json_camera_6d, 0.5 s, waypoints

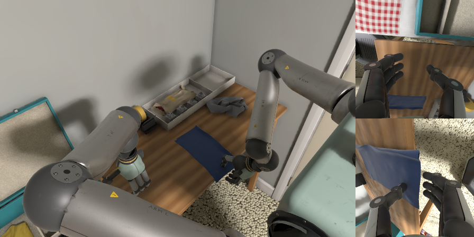R 205 210 1047, -38 32 87, 60 80 -3, 33, tips 0 -26 144, 23 26 147, 0 25 146, -23 26 147. L -153 214 869, -3 69 73, -71 -52 47, 49, tips 0 34 145, 23 -33 147, 0 -32 147, -23 -33 147. Base. Camera 886, -3 -72 -69
{"right": {"position": [0.205, 0.210, 1.047], "rotation": [0.706, -0.505, 0.496, 0.597, 0.802, -0.033], "gripper": 0.033, "thumb": [0.000, -0.026, 0.144], "index": [0.023, 0.026, 0.147], "middle": [0.000, 0.025, 0.146], "ring": [-0.023, 0.026, 0.147]}, "left": {"position": [-0.153, 0.214, 0.869], "rotation": [-0.701, 0.505, -0.503, -0.712, -0.525, 0.466], "gripper": 0.049, "thumb": [0.000, 0.034, 0.145], "index": [0.023, -0.033, 0.147], "middle": [0.000, -0.032, 0.147], "ring": [-0.023, -0.033, 0.147]}, "base": [0.000, 0.000, 0.000]}

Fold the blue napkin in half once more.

{"right": {"position": [0.195, 0.204, 1.054], "rotation": [0.706, -0.504, 0.497, 0.596, 0.802, -0.034], "gripper": 0.036, "thumb": [0.000, -0.027, 0.145], "index": [0.023, 0.025, 0.146], "middle": [0.000, 0.026, 0.146], "ring": [-0.023, 0.025, 0.146]}, "left": {"position": [-0.153, 0.214, 0.869], "rotation": [-0.701, 0.505, -0.503, -0.712, -0.525, 0.466], "gripper": 0.049, "thumb": [0.000, 0.035, 0.145], "index": [0.023, -0.033, 0.147], "middle": [0.000, -0.033, 0.147], "ring": [-0.023, -0.033, 0.147]}, "base": [0.000, 0.000, 0.000]}
